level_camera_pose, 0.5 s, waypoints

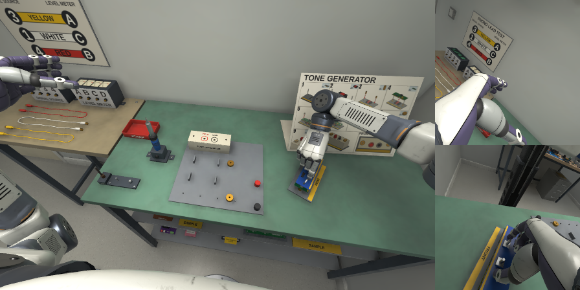R 331 531 343, 20 97 -14, -59 1 -81, 43, tips 15 7 125, 15 87 126, 7 43 73, -10 41 63, -21 39 57. L -335 199 372, 67 33 67, 69 6 -72, 96, tips 15 12 123, 21 -106 124, 4 -106 125, -13 -107 122, -28 -104 102. Base. Camera 1446, 0 76 65, 100 0 0
R583633336520597486441501419043t500500500i500500500m500500500r500500500l500500500 L416550343567533567569506428096t500500500i500500500m500500500r500500500l500500500 B500500500

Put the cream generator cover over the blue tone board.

R583622336r500500503l500500503
